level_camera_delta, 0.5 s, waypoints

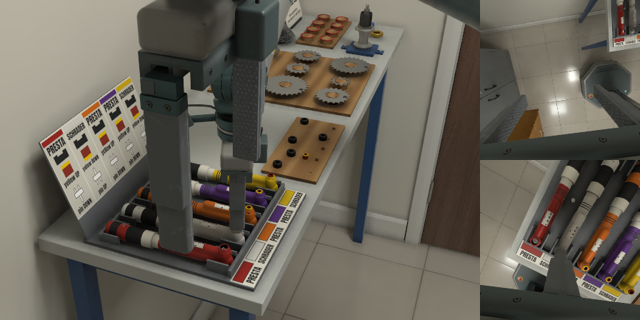R 0 630 822, 0 100 0, 3 0 100, 0. L -18 290 426, 0 100 0, 38 0 92, 128. Base. Camera 1542, 0 53 85, 100 -1 0

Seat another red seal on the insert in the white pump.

R500495502500497499501 L499500500 B500500500
